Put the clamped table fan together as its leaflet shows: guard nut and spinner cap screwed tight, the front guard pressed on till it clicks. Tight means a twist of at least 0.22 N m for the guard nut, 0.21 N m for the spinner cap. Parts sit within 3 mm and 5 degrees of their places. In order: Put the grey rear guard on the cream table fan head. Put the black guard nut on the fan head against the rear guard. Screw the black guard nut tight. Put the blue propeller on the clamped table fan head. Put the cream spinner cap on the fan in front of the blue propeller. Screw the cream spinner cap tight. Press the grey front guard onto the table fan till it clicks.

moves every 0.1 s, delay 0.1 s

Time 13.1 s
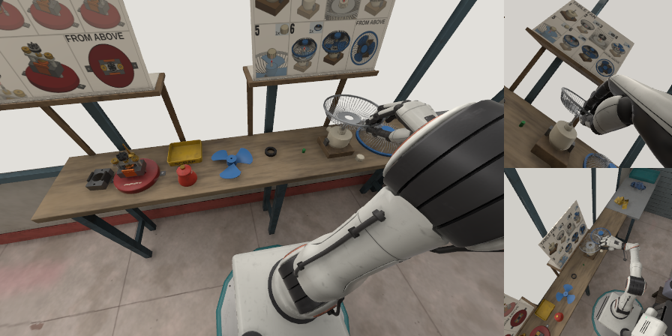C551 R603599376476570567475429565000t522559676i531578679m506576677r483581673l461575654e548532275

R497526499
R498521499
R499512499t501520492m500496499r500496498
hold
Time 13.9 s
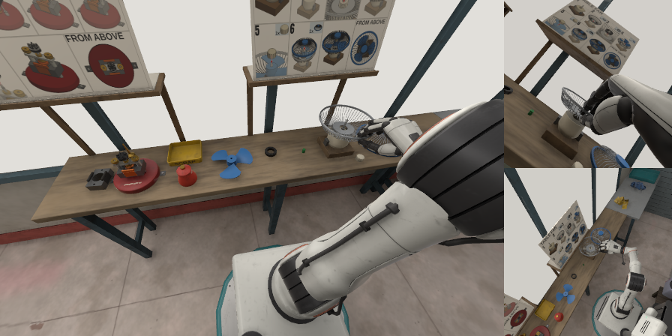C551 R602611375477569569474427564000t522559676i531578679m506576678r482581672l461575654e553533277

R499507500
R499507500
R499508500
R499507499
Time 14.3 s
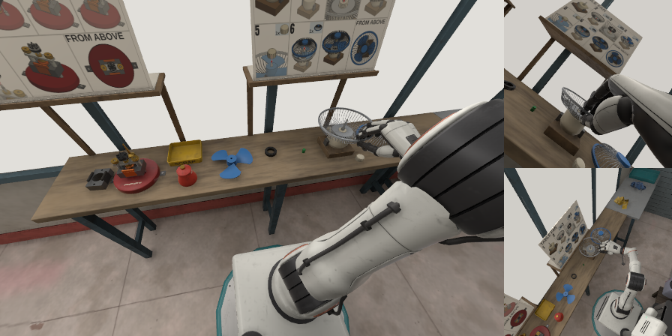C551 R602614375478570568473429565000t522559676i531578679m506576678r482581672l461575654e554533277

hold
Rt500520492i498483493
R500499500
hold
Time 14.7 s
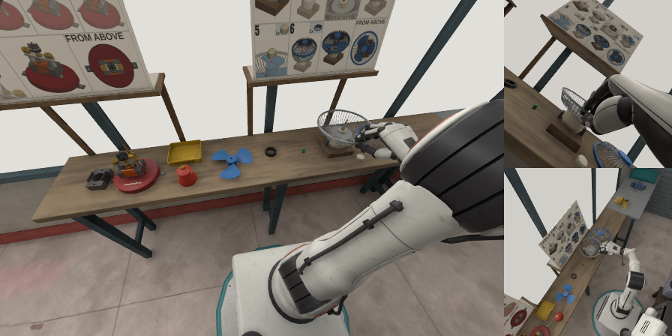C551 R602616375478570568473429565000t522559676i530577678m506576678r482581672l461575654e555534278

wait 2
R499500500t500510496i499492497m500498499r500498499
R499501500t501500500i500499500m500499500r500500501
Rt500499500i500501500m500501500r500501500l500501500
Rt500499500i500502500m500502500r500502500l500502500
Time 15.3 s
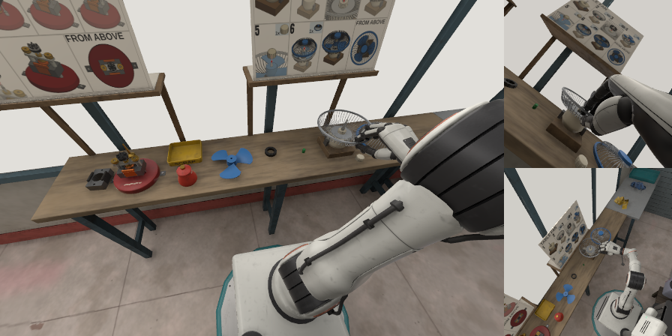C551 R602616376478570568473429564000t522557676i530578679m506576678r482581673l461575654e555534278

R500500499t500499500i500502500m500503500r500503499l500503500
Rt500498500i500502500m500503500r500503500l500504500
R500498498t499491500i500508499m500508500r500508500l498512500
R500496496t499486500i500512499m500513500r500513500l500515501
R502490491t500482500i500516499m500516500r500517500l500513501
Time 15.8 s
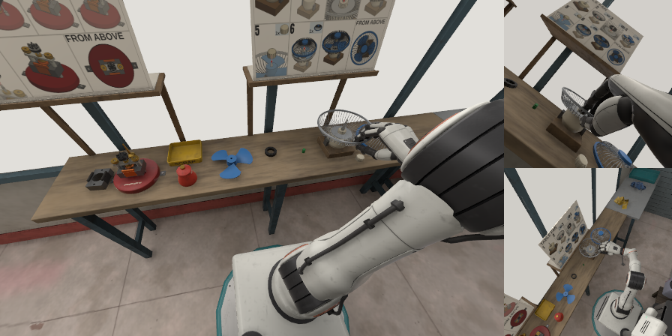C551 R602616375478570568473428564011t522551676i530584678m506583678r482588672l460585654e555534278

R503485486t500483500i500515500m500517500r500514500l500516501
R501483485499500500500t500488500r500509500l500513500
R497484488498500500500r500503500
R497490493r500499500l501504499
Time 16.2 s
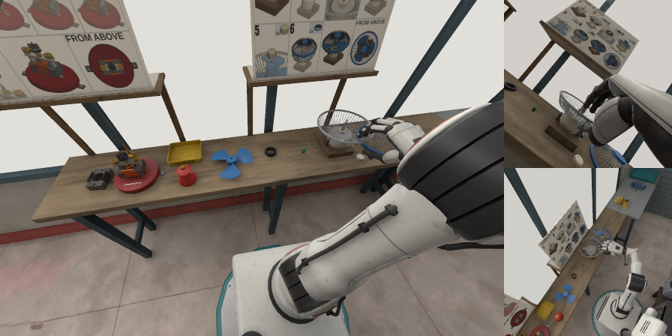C551 R603611370478570568473429565046t521533676i530601678m506601678r482604672l460602656e552533275

hold
hold
hold
hold
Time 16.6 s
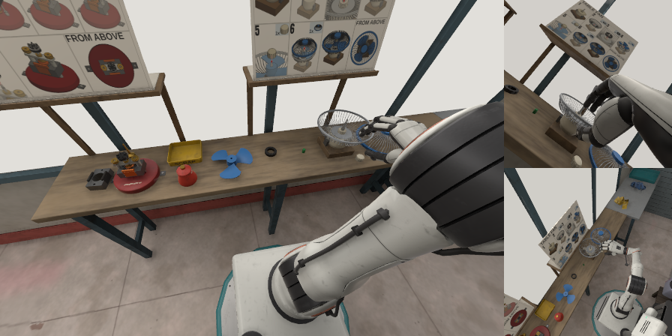C551 R603609368478571567473429565050t521531676i530602678m506602678r482603672l461606655e549532274

hold
Rt500499501i499503501m500499500
Rt500489503i498514503m500488495r500492497l500498500
Rt500473502i495530502m501469470r501470481l504479495
Rt501466500i493534499m503461442r503455452l509454472
Rt501466496i494530495m503474443r503466438l509454446
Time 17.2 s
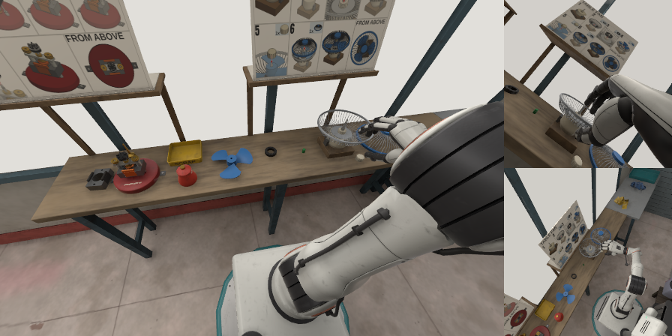C551 R603609368478571567473429565062t521519679i528618681m506586668r482591666l462600654e549532274

Ri496517496r502485450l506475440
Rm500500484r501498475l501495464
Rl500501484
Rr500500497l500501495
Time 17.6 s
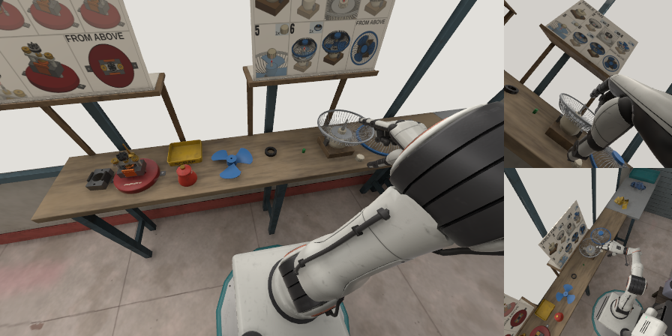C551 R603609368478571567473429565098t522486675i522649676m509561610r486556601l470554590e549532274

Rr500500497l500501496
Rr500500497
Rm500500499r500500497
hold
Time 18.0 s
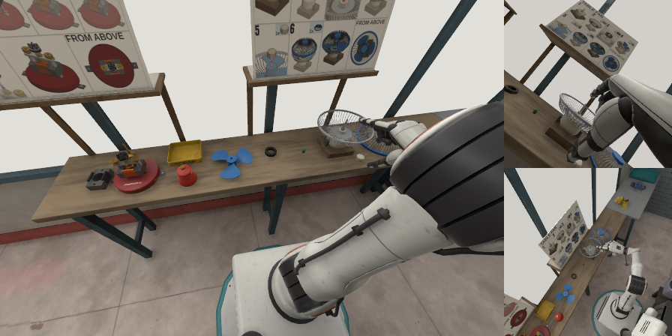C551 R603609368478571567473429565099t522485675i521648676m508561606r486556597l470556585e549532274

Rr500501498
hold
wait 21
R488499502497501500500t499504501i500499500
R476498504493501500500t500513502i500494502
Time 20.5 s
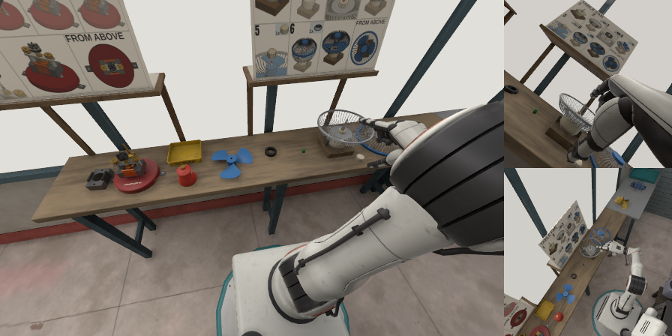C551 R602609368478571567473430566099t522485675i521648676m508561605r486557594l470556584e549532274

R462496508490501500500t500517501i500489501
R454495510487502500500t500514500i500489500
R449495513485503500500t500511500i500490500
R448496516485503501500t500512500i500490500
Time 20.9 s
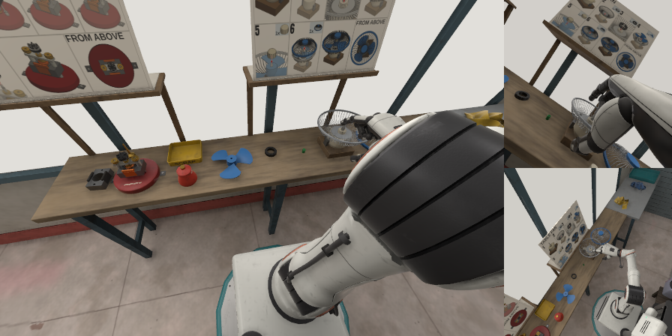C551 R582608372479583551476445580072t522504676i522633678m508561605r486557594l470556584e530530266

R449499517485503502500t500513500i500488500
R450503517485503502500t500505500i500490500
R452508518486503502500t500504500i500490500
R452513518486503502500t500503500i500496500
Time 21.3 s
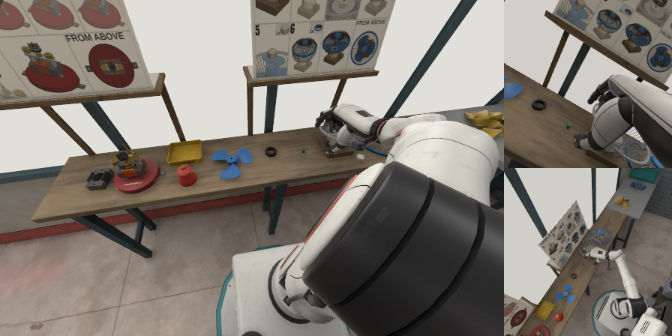C551 R563610378478592533481462591056t522514677i522621678m508561605r486557594l470556584e523531258

R453518519486503503500i500496500
R455521520487503503500t500506500i500495500m500500499r500500499l500500499
R458524520488503503500t499500500i500499500m500501500l500499500
R459526520488503504500
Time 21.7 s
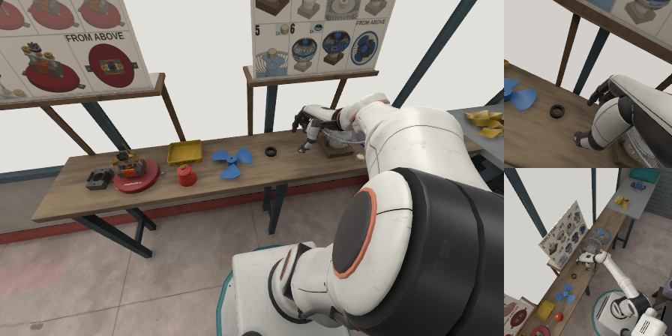C551 R543619386475596513486483598047t522519676i522614678m508562605r486557594l470556584e528531257

R461527519489503504500t500498500m500500501l500500501
R464526518491502503500
R473523512494501502500
R483520505497501502500
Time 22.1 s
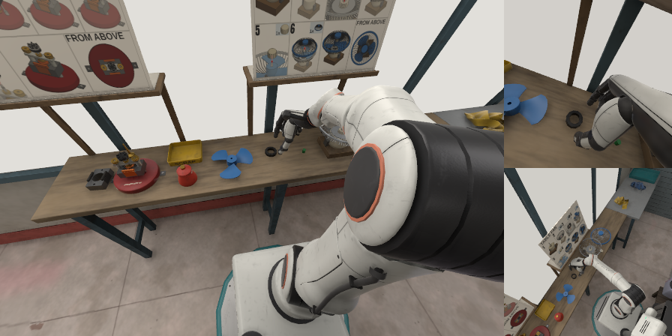C551 R527631393471596497490500599050t522517677i522616678m508562606r486557593l469555585e534530269

R493511501l501500500
hold
hold
hold
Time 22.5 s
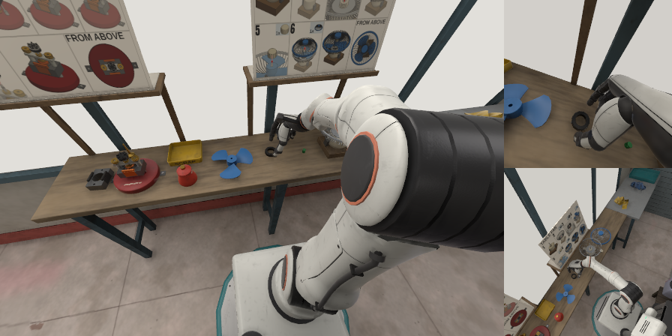C551 R524635394469595496490501600050t522517677i522616678m508562606r486557593l470556585e534530273

hold
hold
R501500500
hold
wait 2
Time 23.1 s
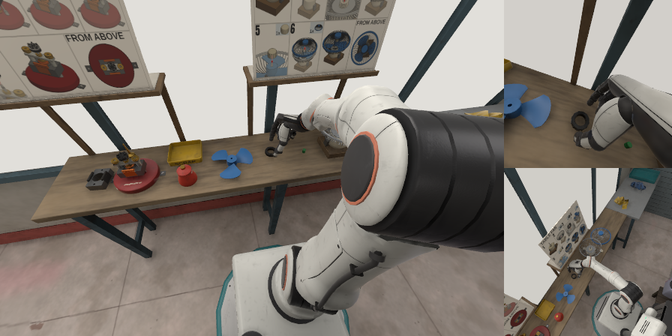C551 R525635394469595496490501600050t522517677i522616678m508562606r486557593l470556585e534530273

R498507499t500505500i500495500
R495514500
R493516500t500505500i500495500
R495512500t500504500i500495500
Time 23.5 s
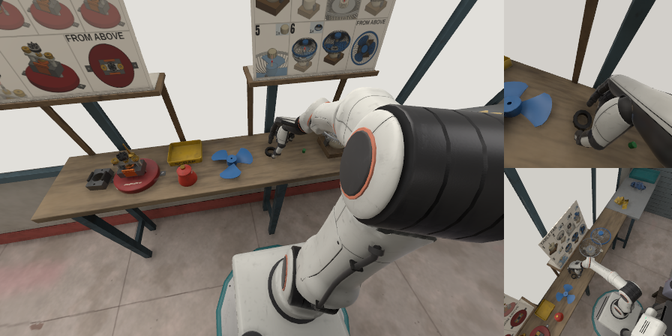C551 R523639394469595496490501600044t522521677i522611678m508562606r486557593l470556585e535531275

R498507499t500504500i500495500
Rt500504500i500495500
Rt500504500i500494500
Rt500504500
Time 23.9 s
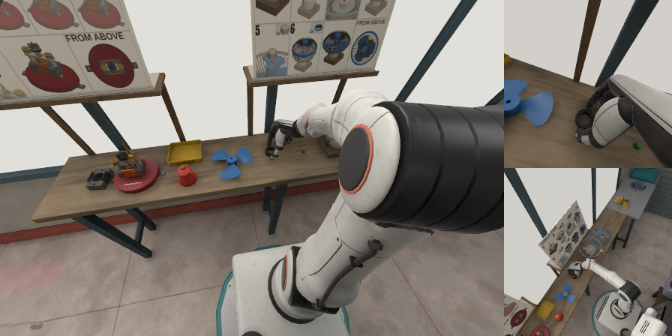C551 R522642394469595496490501600037t522526677i522607678m508562606r486557593l470556585e535531276

Rt500504500i500494500
Rt500504500i500494500
Rt499504500i499494500
Rt500504500i500493499
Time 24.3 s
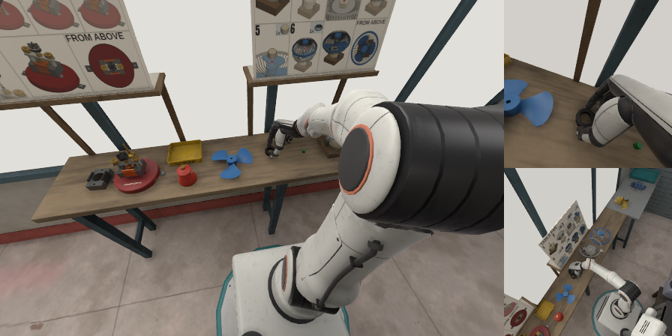C551 R522641394469595497490500600030t522530677i522602679m509562606r486557593l470556585e535531276

Rt500502500i500495499
Rt501509498i501488497m500500497r500501497l500500497
R500499499t501517496i502482496m500499495r500500496l501500496
R501490499t501520495i502480495r500500496
R504479498500501500500t501520496m500500495r500500496l501501496
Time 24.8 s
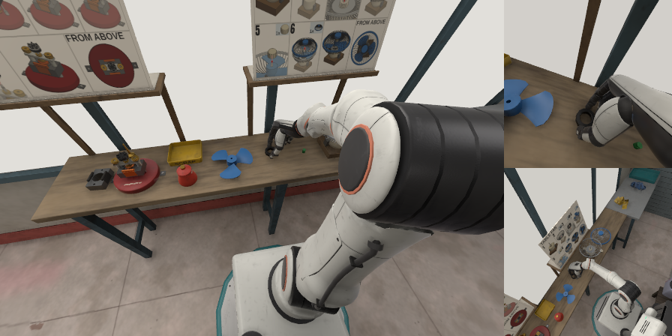C551 R522642394469595496490501600027t521532676i522599678m509561603r486557591l470556582e535531276

R515469494500505500500i502480495m500500495r500500496
R526464490500509500500r500501496l501501497
R535462488500512500500m500500496r500501496l500501497
R539463487500513500500m500500496r500501496l500501497
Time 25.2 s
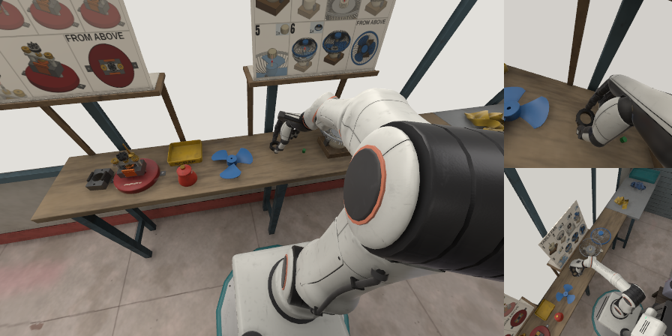C551 R528630392469595499498500600026t521532676i521599678m509561597r486557586l470557578e533530267

R540464487499513500500
R541464487499514499500m500501496r499501497l500501497
R542465488499515499500
R543467489499515499500
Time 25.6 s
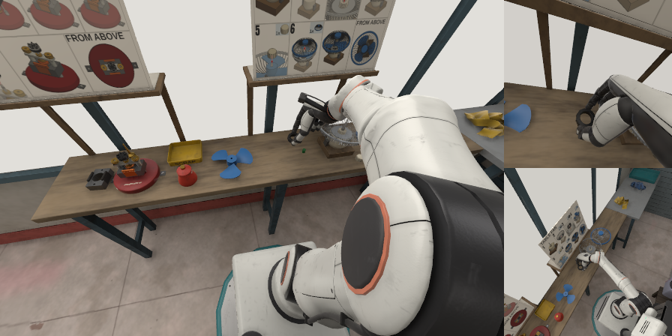C551 R547612386469595507522500598027t521532676i521599678m509562591r486558582l469558574e527532254

R546471492499516499500m500502498r500502498l500501499
R549476494499517499500
R551482495499517499500
R552488497499517499500
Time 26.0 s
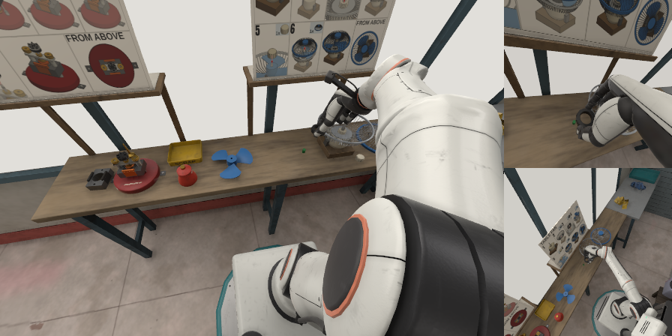C551 R565602383471595513542500591028t521532676i521599678m509564589r486560580l469559573e525532252

R550493508499517499500
R544495521499517499500
R537495533499516498500
R528496538500515498500
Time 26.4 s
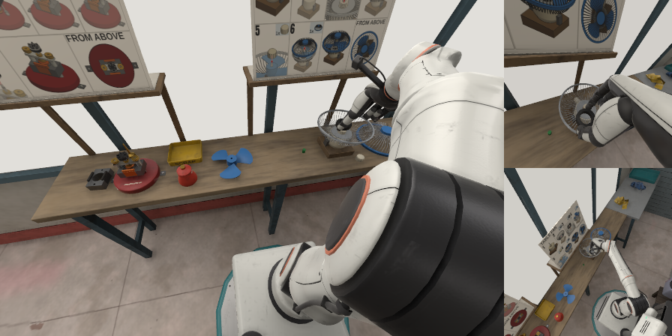C551 R588597388475595520566502575028t521532676i521599678m509564589r486560580l469559572e530530263

R518503531500511498500
R510509519501506499500
R504507508501503499500
hold
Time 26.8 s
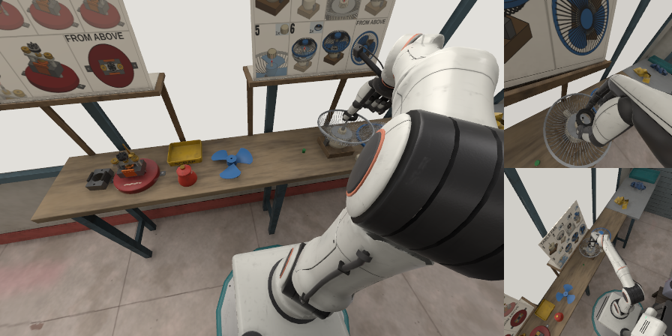C551 R595599399478595522575502566028t521532676i521599678m509564589r486560580l469559572e535530271

hold
hold
R500507502501500499500
R501514504
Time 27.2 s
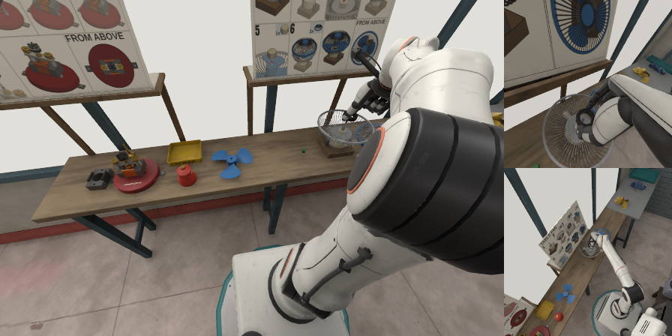C551 R596599399479595523576501565028t521532676i521599678m509564589r486560580l469559572e535530271

R501520503
R500521501
R500521500
R500517500
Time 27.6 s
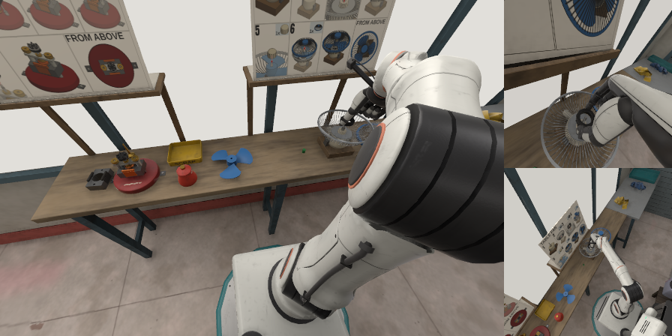C551 R596607401480595523576500565028t521532676i521599678m509564589r486560580l469559572e536530273

R500510499
hold
hold
hold
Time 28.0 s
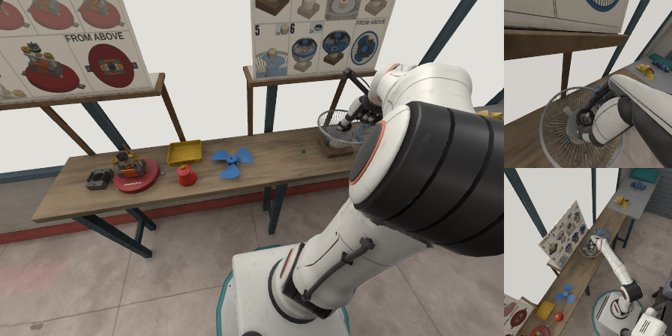C551 R596612401480595523576500565028t521532676i521599678m509564589r486560580l469559572e537531274

hold
R500500499
R500503499499500500500
R500505500
R500505500499500500500
R500505500
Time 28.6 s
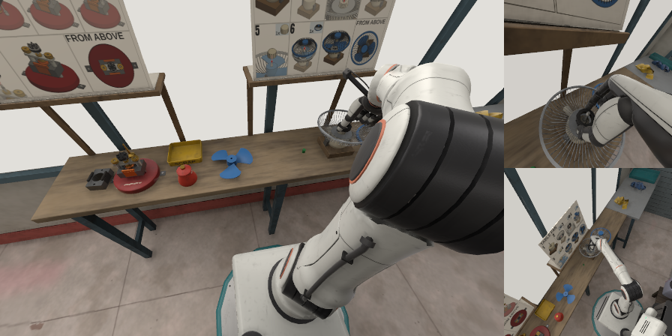C551 R596613401480595523576501565028t521532676i521599678m509564589r486560580l469559572e537531274

R499505499
R499505499
R500505499t500520496r499501499
R500505500
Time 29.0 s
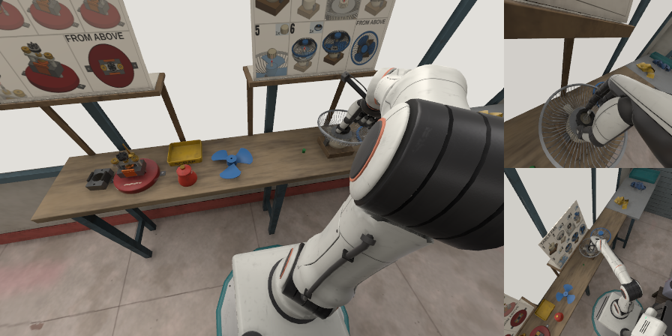C551 R596616401480595522576501565028t521532676i521599678m509564589r486560580l469559572e537531275

R500504500
hold
hold
R500499499
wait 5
R500500499t500510498i502490498
Rt499500500i500499500
Rt500499500i500501500
Rt500498500i500501500
Rt500498500i500502500
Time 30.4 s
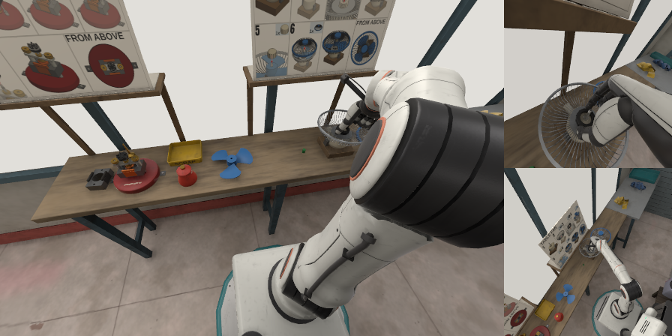C551 R596617401480595522576501565032t521530677i522602678m509564589r485561579l469560572e537531275

Rt500498500i500502500
Rt500498500i500502500
Rm500499503r500499502l500499502
R500499500500496500500m500499508r500499505l501497504
R501498501500488500500m500499508r500498505l501497508
R502498501501483500500i500501500m500500509r500498509l501499505
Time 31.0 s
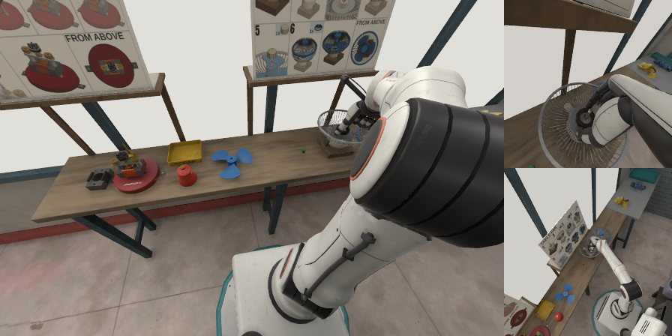C551 R596617401479596521573501569034t521528676i522604678m509563594r486559583l469557575e538531276

R501498501502481500500m500500508r500499506l501500503
R498498501502481500500m500499507r500500505l501500502
R494498502502481500500r500500503l500500502
R490498498501485501500r500500503l500500502
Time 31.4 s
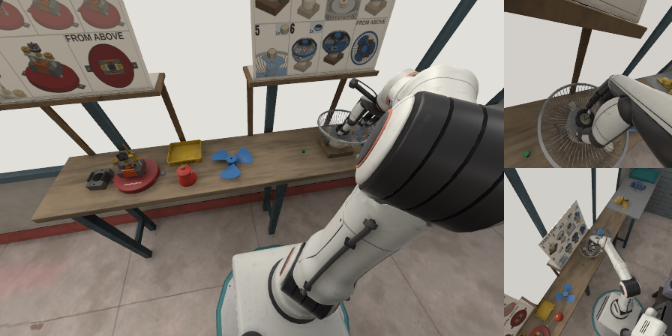C551 R596617401475595516553500585034t521528676i522605678m509562603r486558590l469557580e541531279

R490499490499493502500m500500501r500500503l500500502
R498499487498499502500r500500502l501500502
R511499492497500502500
R519500493496500503500i500491499l501499501
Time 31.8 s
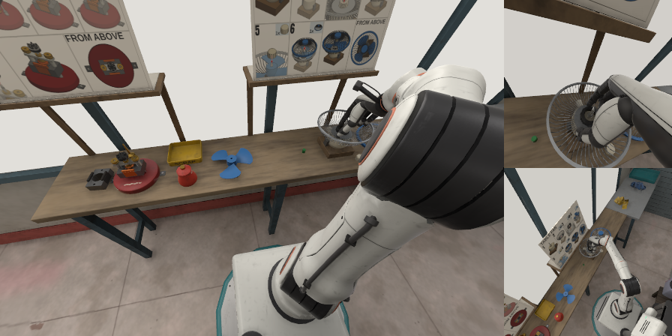C551 R593616399472595512542501591038t521528677i522612679m509562605r486558593l469557583e542531279

R516500488495500503500i500489499
R509499479i500489499l500499501
R503499469497500501500i500488499
R503500482500500500500i501487499
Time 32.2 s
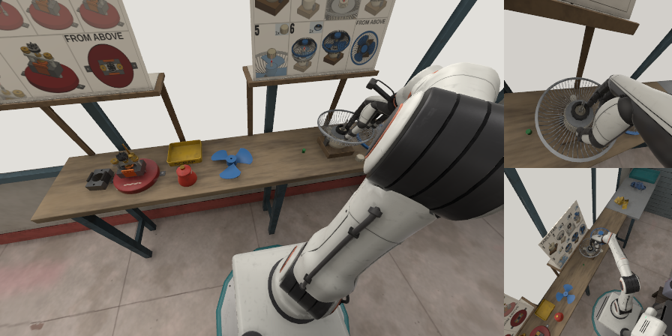C551 R599616393469595507541506591037t521528677i520611678m509562605r486557594l470556584e544532280

R508499516506500497500i502488499
R517500540510500495500
R522500546512500494500i501499500l501500500
R512500530510500496500i500504501
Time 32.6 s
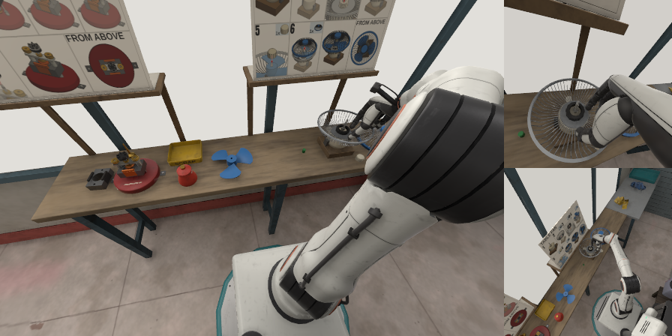C551 R604616398473595514541498591031t521528676i522598677m509561605r486557594l469555585e546532282

R491500503i499506501
R477499489501501499500
R475500490499501501500t504500501
R478501501497501502500t507502501i500501500
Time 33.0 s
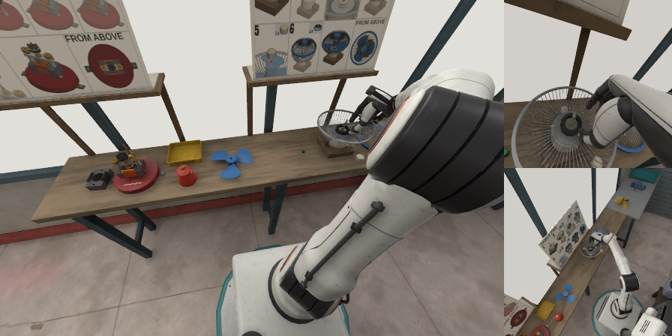C551 R603616403476595521540490591034t516527676i521603678m509562605r486557594l470555584e545532282

R480502512496501502500t508504501
R481502506495501502500t507507500
R483502486494500503500t506511499
R494500477495500503500t503509499
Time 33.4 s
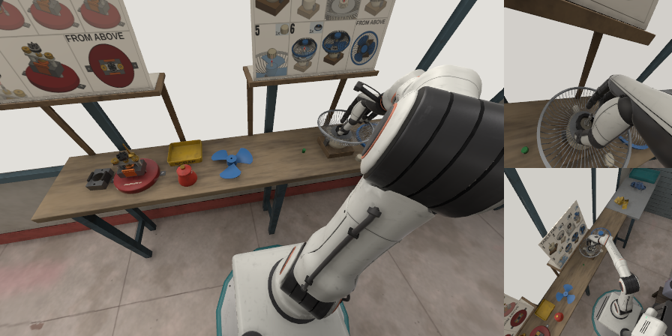C551 R594617403473595515542498591035t524527677i522604678m509562605r486557594l470555584e542532280

R510499486495500502500t499501500
R519499491495500502500t497498500
R516499487496500502500t496497500i500491499
R509499479497500502500i500490499
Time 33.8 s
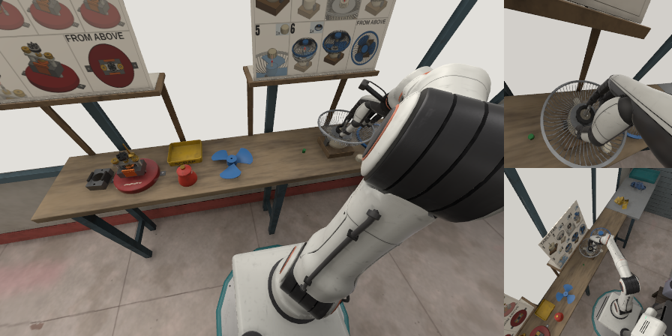C551 R597616397470595509541505591035t523530677i521611679m509562605r486557594l470555584e544532281

R503499470497500501500i501489499
R503500483500500500500i501487498
R509499516506499497500i502487498
R517500540510499495500
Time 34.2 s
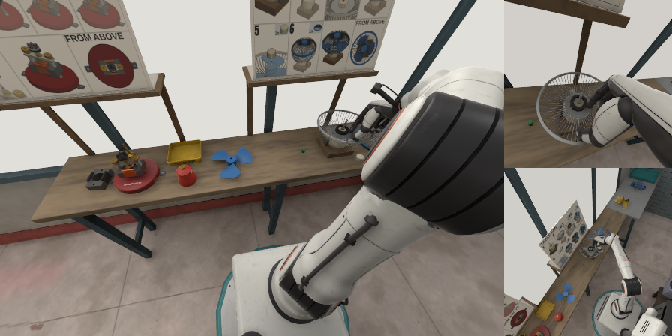C550 R600616389469595508542506591033t521528677i521604678m509561605r486557594l470555584e542531278

R521500546512500494500i500500501
R512500529510501496500i500505501
R491500503505501498500
R478499489501501500500i500504501
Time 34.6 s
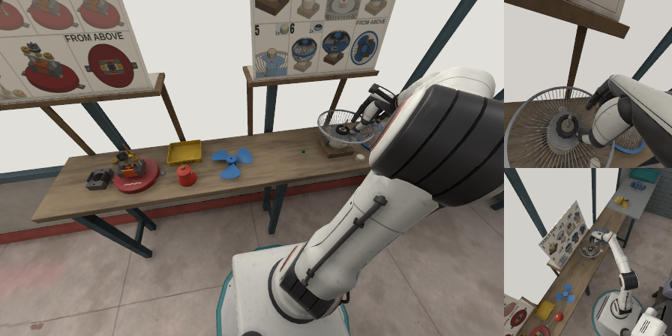C551 R607616405475595521541491591033t520527677i522601678m509561605r486557594l470555584e548533285

R475500490499501501500t505500500i499502500
R478501501497501502500t508501500
R480501512496500502500t509503500
R481502507495500502500t508506500
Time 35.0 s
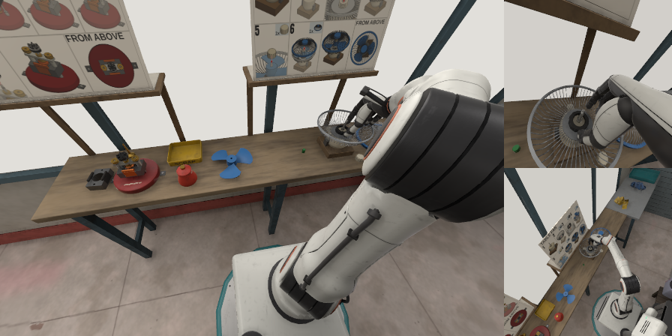C550 R599616403475595520541492591039t517523677i521604678m509562605r486557594l470555584e544532281

R483501486494500503500t506511499
R494499477494500503500t503509499
R510498485495500502500t498502500
R519500491496500502500t496499501i500494500
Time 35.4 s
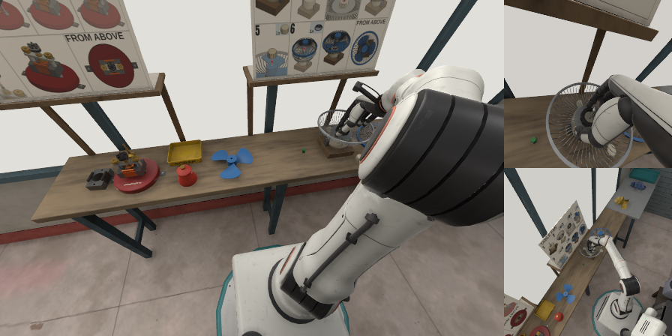C551 R593617399471595512541501591034t525530676i521610678m509562605r486557594l470555584e542531279

R516500487496500502500t496497501i500491500
R509499479496500502500t498498500i501490499
R503499470497500501500i501489499
R503500483501500500500i502487499
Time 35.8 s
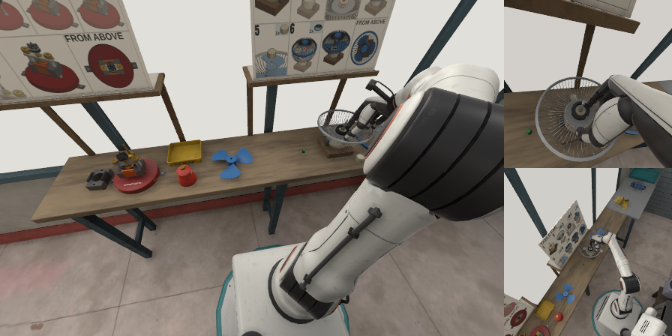C551 R599616393469595507541506591037t522528677i520612679m509562605r486557594l470555584e544532280

R508500515506500497500i502487499
R517500539510500495500
R522500546512499494500i500499500
R512500530510500496500i500505500
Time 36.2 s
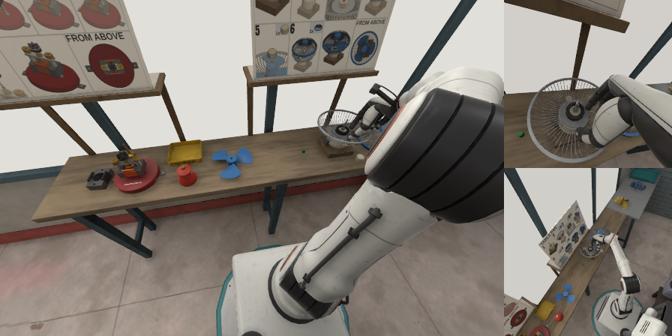C551 R604616398473595515542498591030t521528676i522598677m509561605r486557594l470555584e546532282

R491500504504501498500i499506501
R477499489501501500500
R475500490499501501500t505500500i499502500
R478501500497501502500t508502501
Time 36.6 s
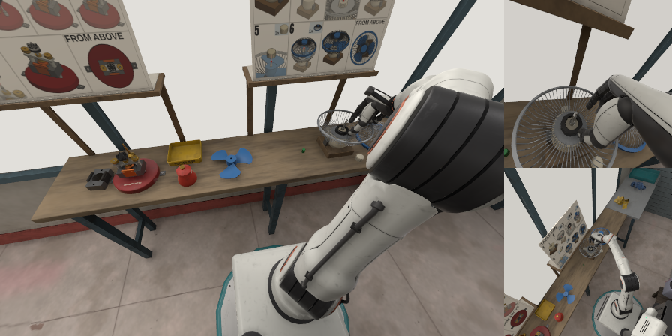C551 R603616403476595521541490591034t515527676i521604678m509562605r486557594l470555584e545532282

R480501512496500502500t509504501
R482501506496500502500
R483502486494500503500t506511499
R494500477494501503500t502509499
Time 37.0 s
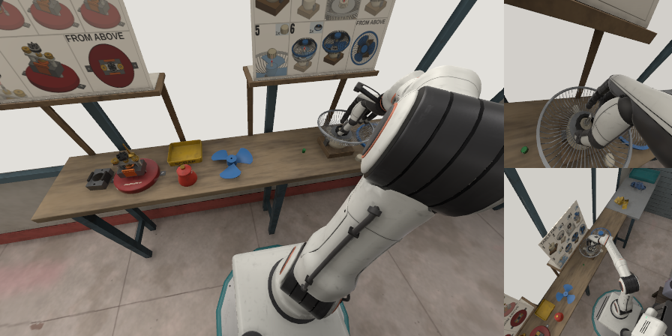C551 R595617404473595516541496591038t523523677i521604678m509562605r486557594l470555584e544532282

R510499486495500502500t498501499
R519499491495500502500t496498500
R516500487496500502500i500491499
R508499479497500502500i501490499
